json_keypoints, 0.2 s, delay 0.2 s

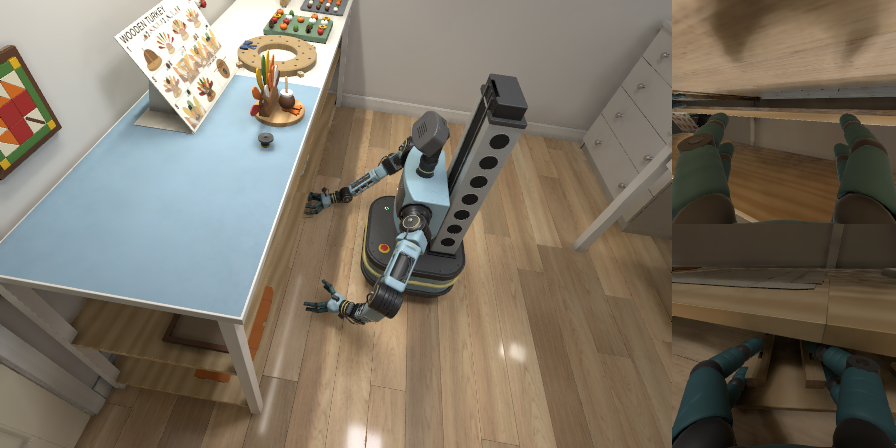R 544 -260 37, 92 31 -23, 32 -95 0, 43, tips 19 -30 131, 19 30 131, -19 48 131, -19 -46 132. L 391 311 91, 86 -40 -31, 42 91 0, 112, tips 19 66 131, 19 -66 131, -19 -66 131, -19 66 131. Base. Camera 315 1089 1468, 3 -66 -75, -99 -14 8
{"right": {"points": [433.5, -297.7, 64.9, 533.9, -230.4, 36.9, 554.0, -290.0, 36.6], "thumb": [18.5, -29.5, 130.9], "index": [18.6, 29.6, 131.0], "middle": [-18.6, 48.2, 131.1], "ring": [-18.6, -45.8, 132.0]}, "left": {"points": [288.2, 359.2, 128.5, 419.4, 370.3, 91.0, 363.5, 251.1, 91.4], "thumb": [18.6, 66.1, 131.1], "index": [18.6, -66.1, 131.0], "middle": [-18.6, -66.1, 131.0], "ring": [-18.6, 66.1, 131.0]}, "base": [0.0, 0.0, 0.000]}

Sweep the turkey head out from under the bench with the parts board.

{"right": {"points": [433.4, -282.3, 65.5, 532.3, -212.9, 37.3, 553.9, -272.7, 37.1], "thumb": [18.5, -30.0, 131.3], "index": [18.6, 30.7, 131.0], "middle": [-18.6, -8.7, 115.1], "ring": [-18.6, 9.1, 115.3]}, "left": {"points": [288.2, 359.2, 128.6, 419.4, 370.3, 91.1, 363.5, 251.1, 91.5]}}
